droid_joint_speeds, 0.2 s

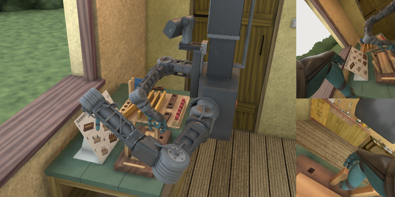R joints 85 29 -98 112 117 -87 -98, 303 -52 169, 2 -2 -100, -100 3 -2, 49, tips 15 15 124, 24 78 125, 6 78 125, -10 40 65. L joints 97 85 -75 107 128 -68 -37, 470 328 433, 13 -23 -96, -48 84 -26, 96, tips 15 12 123, 21 -106 124, 4 -106 125, -13 -107 122. Torso joints 397. Base. Camera -53 1332 1104, 25 -85 -46, -96 -28 0

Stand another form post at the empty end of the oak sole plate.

[0.04, 0.01, 0.05, 0.02, 0.05, -0.05, 0.03, 0.49, 0.000, 0.000, 0.000, 0.000, 0.000, 0.000, 0.000, 0.000, 0.000, 0.000, 0.000, 0.000, 0.00, 0.00, 0.00, 0.00, 0.00, 0.00, 0.00, 0.00, 0.000, 0.000, 0.000, 0.000, 0.000, 0.000, 0.000, 0.000, 0.000, 0.000, 0.000, 0.000, 0.001, 0.000, 0.000, 0.00]
